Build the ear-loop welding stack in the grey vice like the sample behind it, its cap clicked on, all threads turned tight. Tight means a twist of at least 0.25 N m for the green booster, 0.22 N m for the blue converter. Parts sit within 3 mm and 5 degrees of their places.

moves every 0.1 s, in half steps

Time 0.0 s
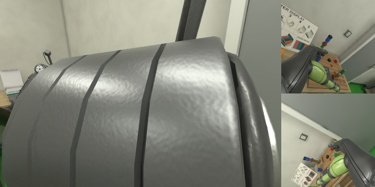C517 R511516315476506597594527521096t515488623i521606624m504606625r487607622l472604602e490578238 L418530434582526448446502416096t515512623i521394624m504394625r487393622l472396602e328579408

R500498500 L500498500
R500494500 L500494500
R500484500e500486500 L500484500e500486500
R498470499e497470501 L498470499e499470497
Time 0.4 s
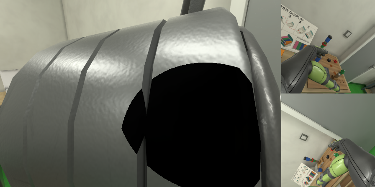C517 R511513315476506597594527521096t515488623i521606624m504606625r487607622l472604602e490577238 L418528434582526448446502416096t515512623i521394624m504394625r487393622l472396602e328578408

R498456499e500458500 L498456499e500458500
R500448500e506448496 L500448500e502452505
R500450500e505452498 L499450502e500454504
R500454500e503456499 L497454501e499456502
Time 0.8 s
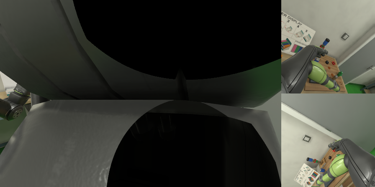C517 R511503315476506597594527521096t515488623i521606624m504606625r487607622l472604602e491566237 L418518434582526448446502416096t515512623i521394624m504394625r487393622l472396602e328568409

R497458501e500460500 L498458499e500460500
R498460499e500462500 L498460499e501462498
R498460499e497464501 L500462500e501462498
R500458500e500460500 L500458500e500458500
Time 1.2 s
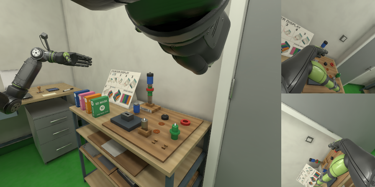C517 R511494315476506597594527521096t515488623i521606624m504606625r487607622l472604602e491558237 L418509434582526448446502416096t515512623i521394624m504394625r487393622l472396602e328559409

R500458500e500460500 L498458499e500460500
R498462499e499464502 L498462499e499462497
R498466499e495468502 L499466497e498466495
R498474499e491478505 L499476497e499472493
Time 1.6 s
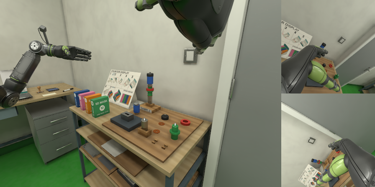C517 R511486315476506597594527521096t515488623i521606624m504606625r487607622l472604602e491549238 L418501434582526448446502416096t515512623i521394624m504394625r487393622l472396602e328551408

L498488499
hold
hold
hold
hold
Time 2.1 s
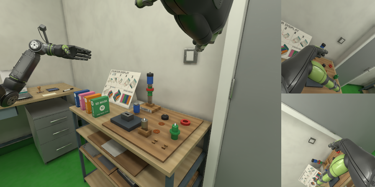C517 R511486315476506597594527521096t515488623i521606624m504606625r487607622l472604602e490548238 L418500434582526448446502416096t515512623i521394624m504394625r487393622l472396602e328549408

B501500501
B508499510
B520497524
B533495539
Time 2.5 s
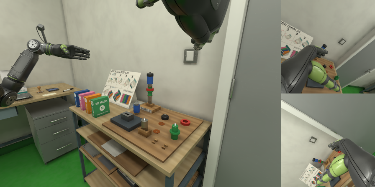C517 R512485320473505596593527524096t515488623i521606624m504606625r487607622l472604602e495548244 L415500436584525451449503414096t515512623i521394624m504394625r487393622l472396602e328549408

B544495550
B550494558
B551494559
B549495557
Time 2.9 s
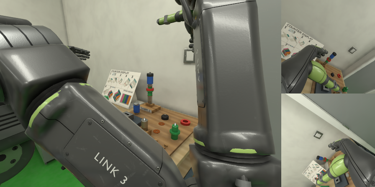C517 R524486352460506591589528537096t515488623i521606624m504606625r487607622l472604602e518548277 L411501453590526464462502408096t515512623i521394624m504394625r487393622l472396602e326549411

B542496549
B531496538
B519497523
hold
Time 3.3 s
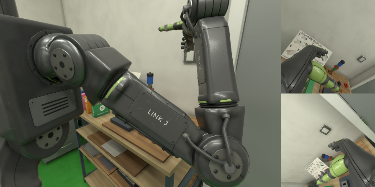C517 R528486383447506585582528550096t515488623i521606624m504606625r487607622l472604602e531548303 L402501467594526477475502403096t515512623i521394624m504394625r487393622l472396602e324549413

hold
hold
hold
hold
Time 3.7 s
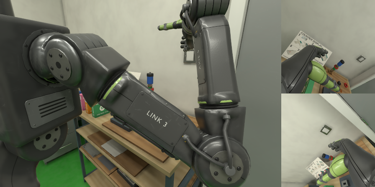C517 R527486381447505585583527550096t515488623i521606624m504606625r487607622l472604602e531548302 L401500465594526477475503403096t515512623i521394624m504394625r487393622l472396602e324549413

hold
hold
hold
hold
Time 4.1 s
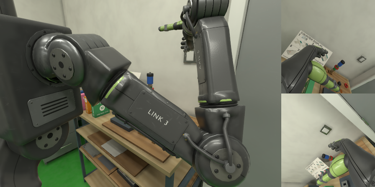C517 R527486382447506585582528549096t515488623i521606624m504606625r487607622l472604602e531548303 L402501466594526477475502403096t515512623i521394624m504394625r487393622l472396602e325549413

hold
Rr500497501
Ri501500500m501500500r500476499l501488505
Ri502500500m502500500r501442481l505457504
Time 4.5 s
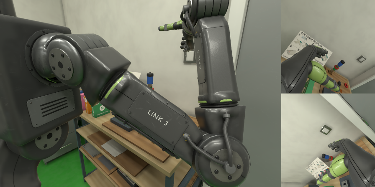C517 R527486382447506585582527549096t515488623i521606624m504606625r487600623l472602604e531548303 L402500466594526477475502403096t515512623i521394624m504394625r487393622l472396602e325549413

Rr502440455l507437481
Ri502500500r502461450l505449456
Rl503477457
Rr501499488
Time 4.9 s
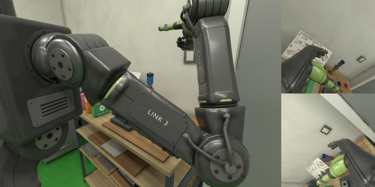C517 R527486382447506585582527549096t515488623i524605624m506606625r489540573l478537569e531548303 L402500466594526477475502403096t515512623i521394624m504394625r487393622l472396602e325549413

Rl500501491
R497504501499498497500t500508501i500489501m500492500r501500495l500501496 L495498497500496500500
R491518505495494491500t500512501i500485501m500488500r500500496 L482498491500486500500
R485536508493490488500t500514501i500487500m500488500 L469498487500478500500
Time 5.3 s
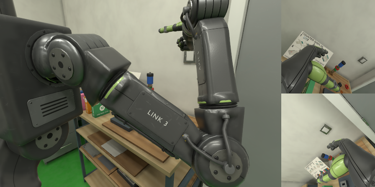C517 R527487382446507584582526550093t515492624i524599626m506602625r490540568l478539560e531549302 L401500466594526479478502403096t515512623i521394624m504394625r487393622l472396602e323550411

R480552513489486481500t500512500i500489500m500488500 L461498483500474500500
R477564515486484478500t500513500i500488500m500488500 L460498482500470500500
R477570515487484476500t500512500i500494500m500488500 L461498483500470500500
R477572515487484476500t500506500i500495500m500495500 L463498484500470500500
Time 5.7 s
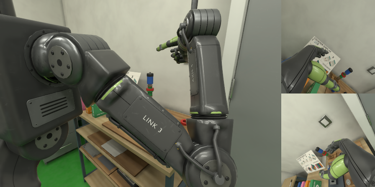C517 R522500385440522577580519557061t515508624i524583625m506586625r490540567l478539560e525555301 L393500463597526500499502400096t515512623i521394624m504394625r487393622l472396602e318552404

R478572518486484478500t500504500i500498500m501495500 L465500485500472500500
R478570518486484478500t500505500i500496500r500500499l501500499 L470500488500478500500
R476570517487484476500t500499500i500499500m500499500l501500500 L484498492500488500500
R476572517487484476500t500506499i500496499m500496499l500500499
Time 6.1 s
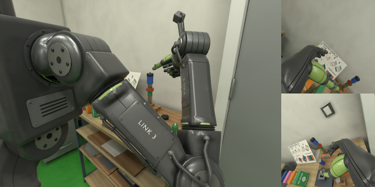C517 R517516389436539566575511565050t515515624i524579625m507580625r490540566l479539559e520560299 L386500461595526518518502402096t515512623i521394624m504394625r487393622l472396602e316554399

R476570517486484478500t500499500i500501500m500499500l500499500
R478570518485484477500i500501500
R478570518485482475500l500500501
R476572517487482476500 L500498500
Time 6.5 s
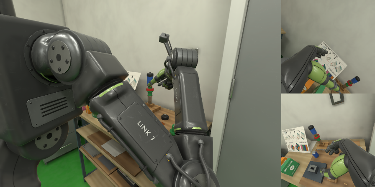C517 R511535393438559552566504575049t515515624i524579625m507579625r490540566l479539559e518561296 L386500461595526518518502402096t515512623i521394624m504394625r487393622l472396602e316554399

R476572517486484478500e491506496
R476570517486484478500e496504500
R476570517487484476500
R474572516487484476500
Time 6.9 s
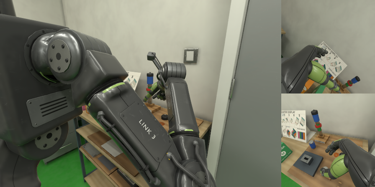C517 R506551396444573538557501582050t515514624i524579625m507579625r490540566l478539560e517561296 L385500461595526518518502402096t515512623i521394624m504394625r487393622l472396602e316554399

R474572516486484478500
R479570516489486481500
R487564509494492486500e485514499
R494550504496496494500
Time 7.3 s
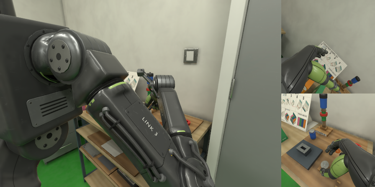C517 R502567399452583527548500588050t515514624i524579625m507579625r490540566l478539560e516562296 L386500461595526518518502402096t515512623i521394624m504394625r487393622l472396602e316554399

R498526499
hold
hold
hold
hold
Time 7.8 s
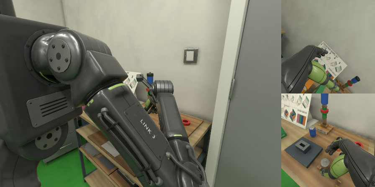C517 R502571399452584526548500588050t515514624i524579625m507579625r490540566l478539560e515563295 L386500461595526518518502402096t515512623i521394624m504394625r487393622l472396602e316554399

hold
L501498498
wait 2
R498512504
R498526508
R499538506
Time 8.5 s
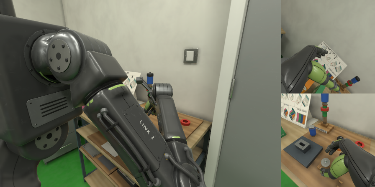C517 R501574400452584526548500588050t515514624i524579625m507579625r490540566l478539560e514564296 L386500461595526518518502402096t515512623i521394624m504394625r487393622l472396602e316554399

R498542504t500501500
R499542502t500507499i500497500m500497499l500500499
R500538500t500502500m500498500e478512494
R500522500t500508499i500496500m500496499
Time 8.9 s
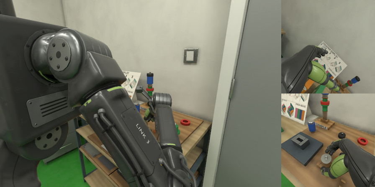C517 R501583401452584526548500588044t515518624i524577625m507577625r490540566l478539559e510566294 L386500461595526518518502402096t515512623i521394624m504394625r487393622l472396602e316554399

Rt500498500i500499500m500500501l501500500
hold
R501498498t500503500i500494500m500495500
Rt500502500i500496500m500496499
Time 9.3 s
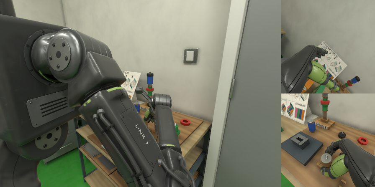C517 R501584401452584526548500588039t515520624i524573625m507574625r490540566l479539559e509566294 L386500461595526518518502402096t515512623i521394624m504394625r487393622l472396602e316554399

Rt501510499i499495499m500495498r500500499l500500499
Rt500503500i500496500m500496500r500500501l500500501
Rt500507501i500496501l500500501
Rt499496501i500502501m500497501
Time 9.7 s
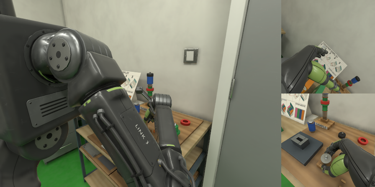C517 R501583401452584526548500588030t515525624i524570626m507570625r490540566l479539560e509566294 L386500461595526518518502402096t515512623i521394624m504394625r487393622l472396602e316554399

Rm500496501
Rt500509498i499493498m500496499r500500499l500500499
Rt502525493i499485496m499491496r500500497l500500497
Rt503534488i498480495m499486494l501500497
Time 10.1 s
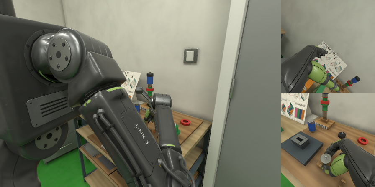C517 R501584401452584526548500588027t515526624i524568625m506567625r490540565l479539558e509566294 L386500461595526518518502402096t515512623i521394624m504394625r487393622l472396602e316554399

Rt503526491i499486496m499488495r500500497
Ri498485496r500500497l501501497
Rt503526491m500488495r500500497
Rt503527491i498484495m500487495r500500497
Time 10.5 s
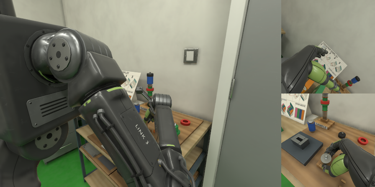C517 R501584401452584526548500588026t515526624i524568625m506567625r490540562l479540555e509566294 L386500461595526518518502402096t515512623i521394624m504394625r487393622l472396602e316554399

Rr500500497l500500498
R498496499
R500478500r500501497l500500498
R499454502
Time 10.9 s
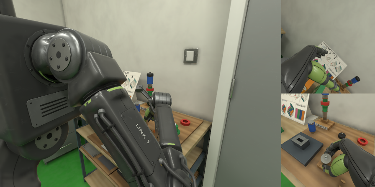C517 R501582401452584526548500588026t514526624i524568625m506567625r490540559l479540553e510566294 L386500461595526518518502402096t515512623i521394624m504394625r487393622l472396602e316554399

R495432506t505530489i497483495m499486495l500501498
R488422516t505531488m499486494r499501499e532494544
R476438531e521504562
R467462544t505530489r500501499l500501499e510512570
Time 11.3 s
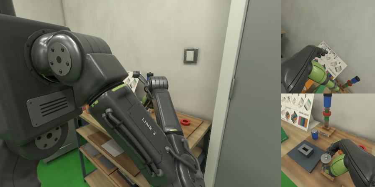C517 R497568405452584526548500588026t514527624i523568626m505567625r490541557l478541551e515565303 L386500461595526518518502402096t515512623i521394624m504394625r487393622l472396602e316554399

R465480545
R466486543
R457486552t504528490m500488495r499502499
R448484566e479518592
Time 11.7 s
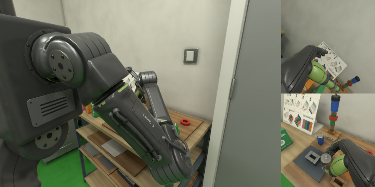C517 R488565417452584525547500588026t515526624i523568625m505567625r490543556l478542551e515568319 L386500461595526518518502402096t515512623i521394624m504394625r487393622l472396602e317554399

R442486574t503527491i498484495e470516599
R443492572e468510589
R458506550e473508556
R476516526t503526491m501489496
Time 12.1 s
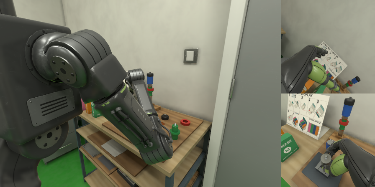C517 R477565430452584525547501588026t515526624i523568625m505567625r490543556l478542551e508570337 L385501462595526518518502402096t515512623i521394624m504394625r487393622l472396602e317554399

R492512507
R500502500
hold
R501498498
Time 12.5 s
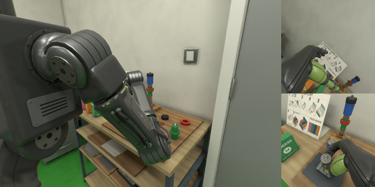C517 R477566431452584526547500588026t515526624i523568625m507567625r490543556l478542551e507571337 L386500461595526518518502402096t515512623i521394624m504394625r487393622l472396602e316554399

hold
hold
hold
R503496495
hold
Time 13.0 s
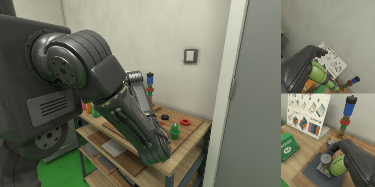C517 R476567431452584526547500588026t515526624i523568625m507567625r490543556l478542551e507571337 L385500462595526518518502402096t515512623i521394624m504394625r487393622l472396602e316554399

hold
hold
R500504496
R500508496
